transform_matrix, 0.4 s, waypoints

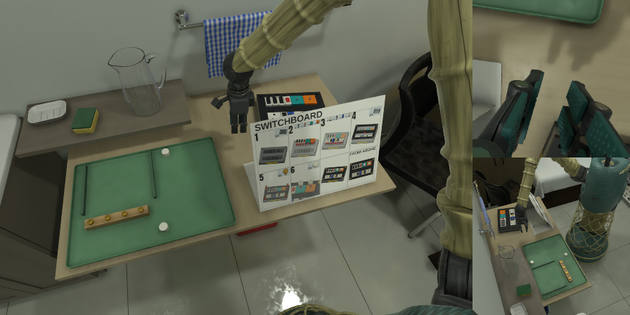R 697 -444 120, -1 0 -100, 64 -76 0, 29. Base. Camera 367 64 800, 31 -47 -82, -83 -55 0
matrix: 0.764 0.645 -0.005 0.697 0.645 -0.764 0.002 -0.444 -0.003 -0.005 -1.000 0.120; gripper: 0.029
base: 0.000 0.000 0.000

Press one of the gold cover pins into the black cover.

matrix: 0.744 0.668 -0.004 0.755 0.668 -0.744 0.007 -0.301 0.001 -0.008 -1.000 0.121
